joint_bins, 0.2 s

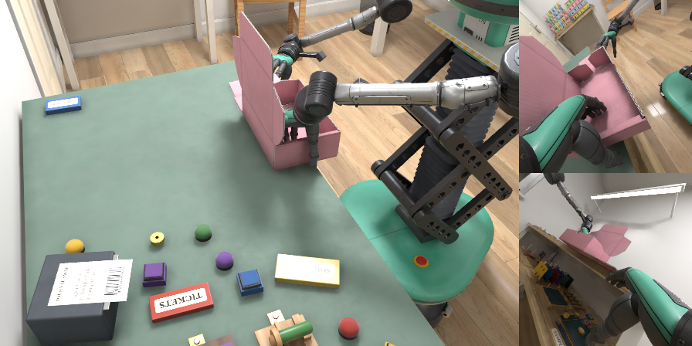R joints -1 20 16 65 119 -75 -115, 421 -285 728, 52 60 -61, 41 45 79, 96, tips 15 -12 123, 21 106 124, 4 107 126, -13 106 122, -28 104 102. L joints 73 35 -86 75 -77 59 126, 515 91 822, -6 8 -99, -8 99 9, 83, tips 15 3 124, 21 -96 125, 4 -95 125, -13 -97 122, -27 -97 106. Torso joints 275. Base. Camera 886 799 1482, -26 -69 -68, -93 36 0

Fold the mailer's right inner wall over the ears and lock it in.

118 129 130 155 126 137 145 255 128 128 128 128 128 128 128 128 128 128 128 128 128 128 128 128 128 128 128 128 128 128 245 128 128 128 128 128 128 128 128 128 128 128 128 128 128 128 128 128 128 128
